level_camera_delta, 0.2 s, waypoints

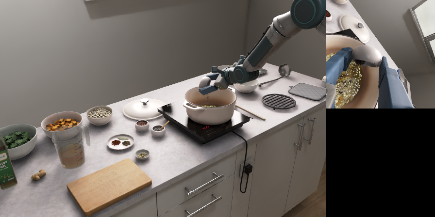R 199 570 1357, -46 41 79, 53 -58 62, 67. Camera 808, -1 47 88, 100 3 0

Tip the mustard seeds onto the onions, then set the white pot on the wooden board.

R508500499500506516490
